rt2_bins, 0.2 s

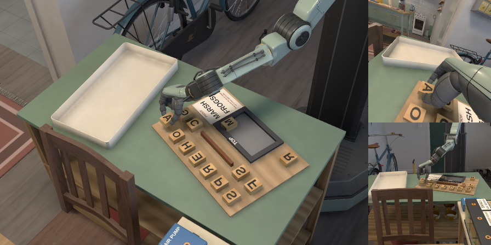R 652 -472 873, 25 -17 -95, -44 -90 5, 17, tips 19 31 149, 21 81 150, 8 53 79, -13 50 71. Camera 1613 183 2130, -57 -35 -75, -46 88 -6

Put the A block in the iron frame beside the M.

0 125 138 136 125 138 159 250 128 128 128 128 128 128 128 128 127 128 128 127
